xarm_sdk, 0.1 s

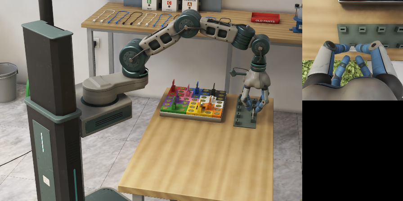R 494 -459 877, 0 0 -100, 98 -18 0, 30, tips 0 -24 157, 24 0 157, 0 25 157, -24 0 157. Base. Camera -1010 -1463 1740, 61 66 -43, 74 -68 1
arm.set_servo_cartesian([493.6, -458.6, 876.9, -179.8, 0.0, 79.5])
arm.set_gripper_position(161)
arm.move_thumb(0.0, -24.4, 157.2)
arm.move_index(24.4, 0.0, 156.9)
arm.move_middle(0.0, 25.0, 157.0)
arm.move_ring(-24.4, 0.0, 157.4)
base.move(0.0, 0.0, 0.0)

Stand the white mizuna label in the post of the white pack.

arm.set_servo_cartesian([493.6, -459.4, 876.2, -180.0, 0.1, 79.4])
arm.set_gripper_position(150)
arm.move_thumb(0.0, -22.4, 157.2)
arm.move_index(22.9, 0.0, 156.9)
arm.move_middle(0.0, 22.9, 157.0)
arm.move_ring(-22.4, 0.0, 157.3)
